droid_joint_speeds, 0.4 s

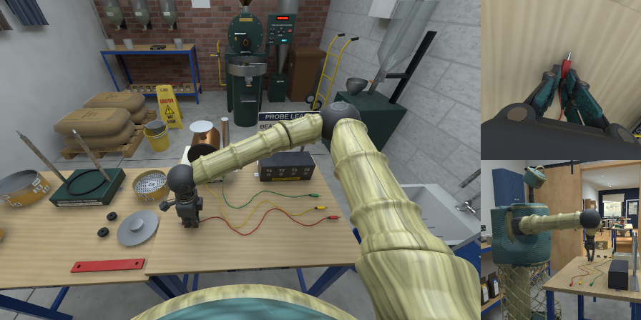R joints 96 17 75 120 87 72 -163, 507 138 19, 0 6 -100, 100 -7 0, 12. Torso joints 620. Base. Camera 134 -9 636, 75 -7 -66, -10 -100 0

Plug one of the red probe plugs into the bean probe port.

[0.11, -0.01, 0.05, 0.00, 0.07, 0.07, 0.43, 1.00, 0.000, 0.000, 0.000, 0.000]
